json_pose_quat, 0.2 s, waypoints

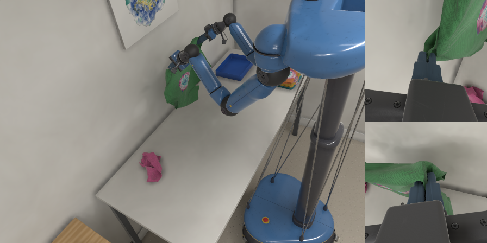R 684 -228 1295, 79 33 -52, 39 -92 0, 7. L 697 43 1283, 78 -13 -62, -62 1 -78, 2. Base. Camera -182 1037 2086, 49 -55 -68, -83 -54 -16
{"right": {"position": [0.684, -0.228, 1.295], "rotation": [0.096, -0.854, -0.174, -0.482], "gripper": 0.007}, "left": {"position": [0.697, 0.043, 1.283], "rotation": [0.267, -0.612, 0.658, -0.347], "gripper": 0.002}, "base": [0.000, 0.000, 0.000]}

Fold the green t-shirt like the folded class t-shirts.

{"right": {"position": [0.649, -0.225, 1.261], "rotation": [0.101, -0.863, -0.196, -0.455], "gripper": 0.000}, "left": {"position": [0.659, 0.046, 1.251], "rotation": [0.253, -0.622, 0.667, -0.325], "gripper": 0.000}}
